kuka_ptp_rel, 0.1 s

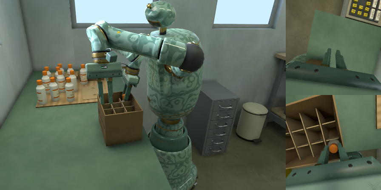R joints 112 -18 -92 97 -128 108 -104, 331 158 143, 24 1 -97, 7 -100 0, 29. L joints 156 64 -130 97 146 -138 164, 457 487 294, -1 35 -94, 100 0 -1, 16. Torso joints 260. Base. Camera 515 1125 617, -25 -87 -43, -97 26 4

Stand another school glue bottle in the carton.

R: PTP_REL {A1 0.47, A2 0.01, A3 0.38, A4 -0.07, A5 0.35, A6 0.25, A7 -0.23}
R: GRIP(39.6)
